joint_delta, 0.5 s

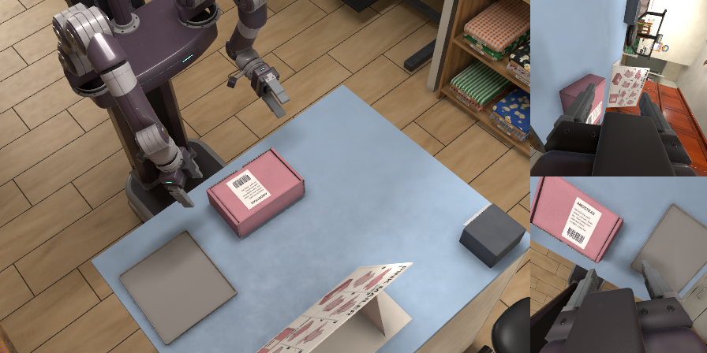R joints 5 26 19 96 22 31 -62, 507 -187 197, 19 18 -97, 63 -78 -2, 80. L joints 4 36 44 126 -10 -99 86, 444 178 172, 95 -11 -28, 28 -3 96, 80. Torso joints 768. Base. Camera 1370 -549 1584, -46 32 -83, 65 76 -7

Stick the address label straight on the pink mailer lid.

R501500499499494500506500 L503500500498499500499500 B500500500
